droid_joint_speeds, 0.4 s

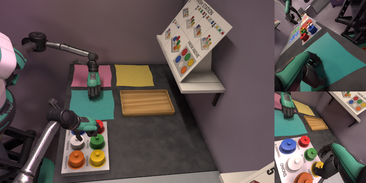R joints 85 59 -59 130 -110 77 -144, 466 -108 927, 0 0 -100, 84 54 0, 40, tips 15 20 124, 23 75 126, 6 75 125, -10 40 66, -21 39 59. L joints 74 78 -68 98 119 -72 -78, 464 316 795, 1 0 -100, -1 100 0, 49, tips 15 -16 125, 21 -81 125, 4 -79 125, -13 -77 122, -28 -78 109. Torso joints 158. Base. Camera 538 -733 1694, 15 76 -64, 99 -11 10

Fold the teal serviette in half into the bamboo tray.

[0.00, 0.00, 0.00, 0.00, 0.00, 0.00, 0.00, 0.58, 0.000, 0.000, 0.000, 0.000, 0.000, 0.000, 0.000, 0.000, 0.000, 0.000, 0.000, 0.000, 0.000, 0.000, 0.000, 0.00, 0.00, 0.00, 0.00, 0.00, 0.00, 0.00, 0.78, 0.000, -0.027, -0.006, 0.000, 0.015, -0.002, 0.000, 0.013, -0.002, 0.000, 0.007, 0.000, 0.000, 0.007, 0.000, 0.000, 0.000, 0.000, 0.000]
